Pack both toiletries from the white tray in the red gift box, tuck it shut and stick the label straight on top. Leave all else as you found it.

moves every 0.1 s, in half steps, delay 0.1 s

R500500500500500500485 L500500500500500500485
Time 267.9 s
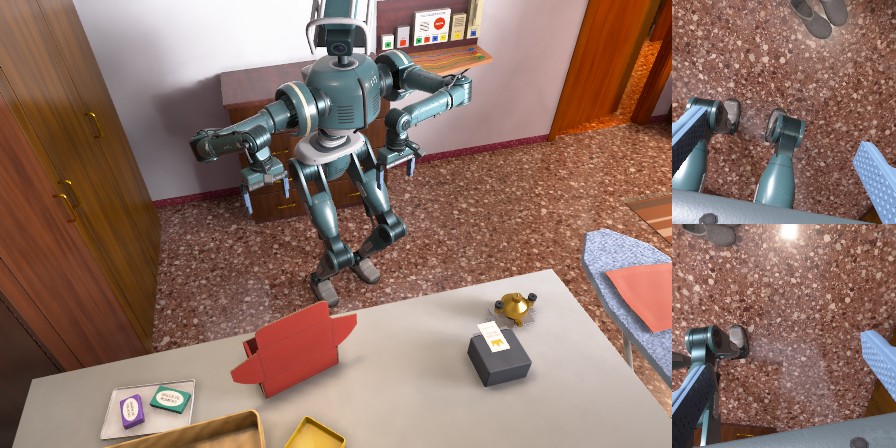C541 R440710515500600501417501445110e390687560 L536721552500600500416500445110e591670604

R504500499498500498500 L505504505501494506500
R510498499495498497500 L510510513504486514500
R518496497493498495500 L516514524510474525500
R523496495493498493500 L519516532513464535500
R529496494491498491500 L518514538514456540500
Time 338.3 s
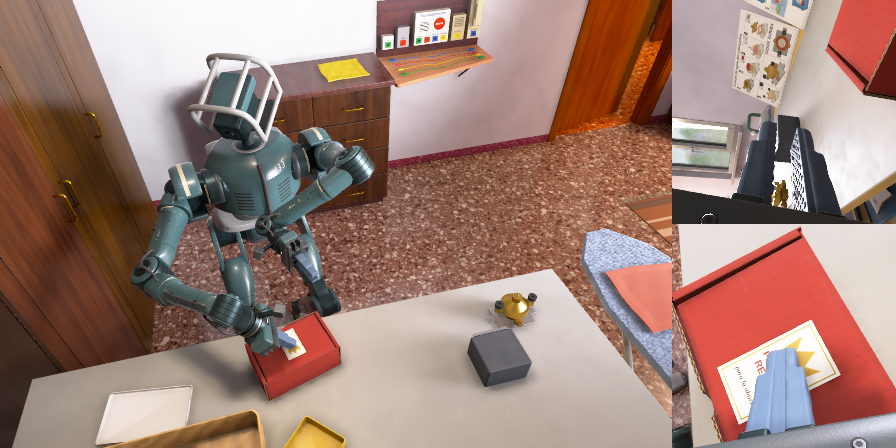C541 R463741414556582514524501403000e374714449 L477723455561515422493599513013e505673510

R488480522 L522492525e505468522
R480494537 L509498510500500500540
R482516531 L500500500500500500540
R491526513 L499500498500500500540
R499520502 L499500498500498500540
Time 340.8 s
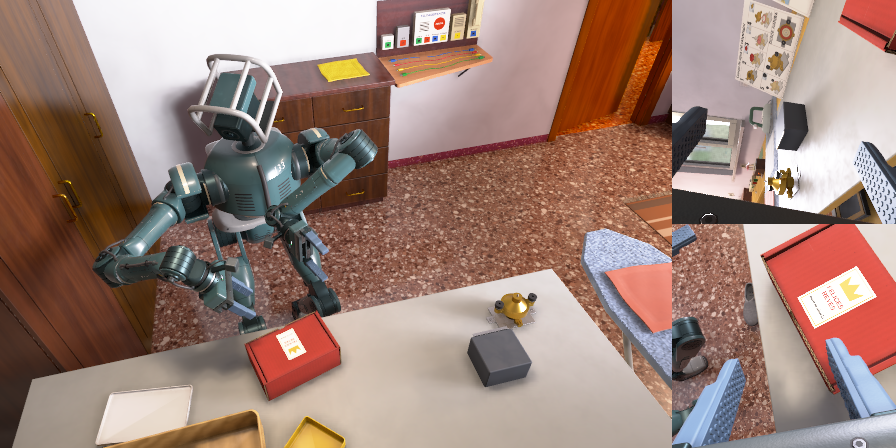C541 R438716428555582514523501403066e350707453 L482721461562515423493599513110e507666516

R492494502500500500535
R500500500
hold
hold
hold
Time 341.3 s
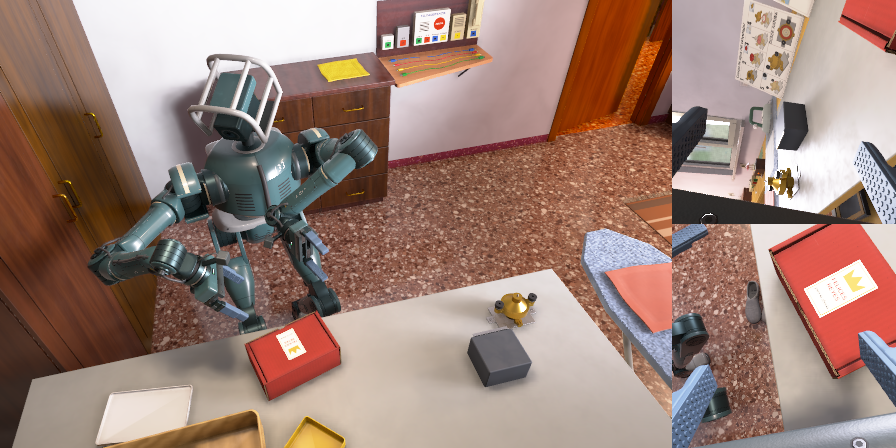C541 R435714429555582514524501403110e347706454 L482721461562515423493599513110e507666516

hold
hold
hold
hold
hold
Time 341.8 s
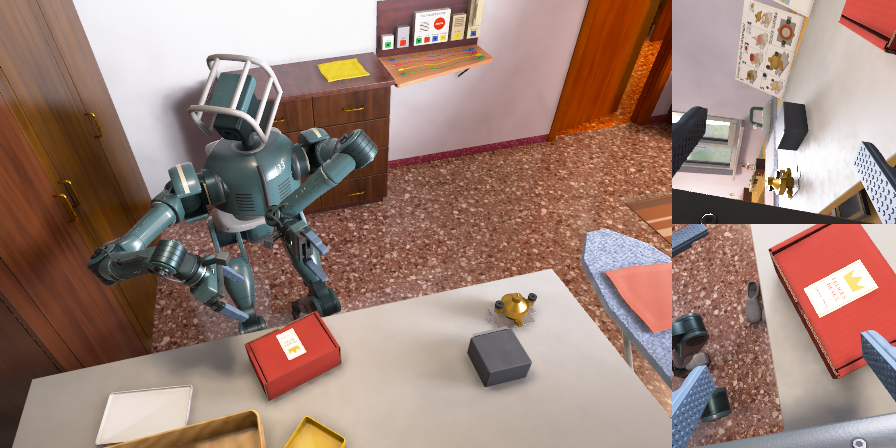C541 R435714429555582514524501403110e347706454 L482721461562515423493599513110e507666516

hold
hold
hold
hold
hold
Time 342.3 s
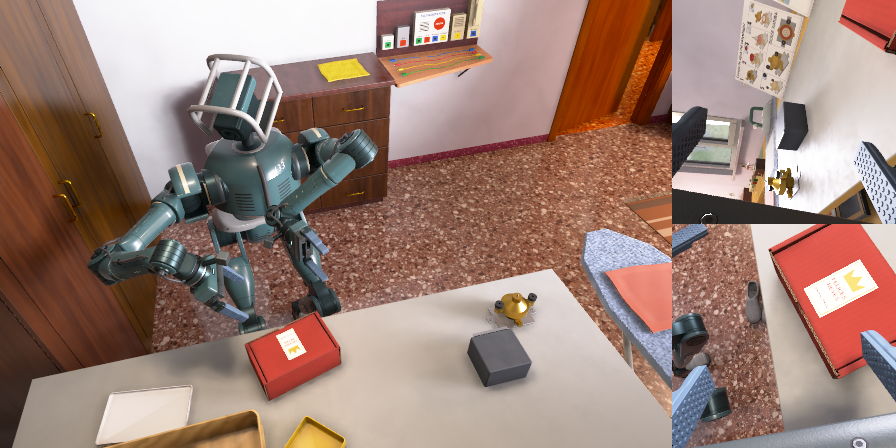C541 R435714429555582514524501403110e347706454 L482721461562515423493599513110e507666516

done
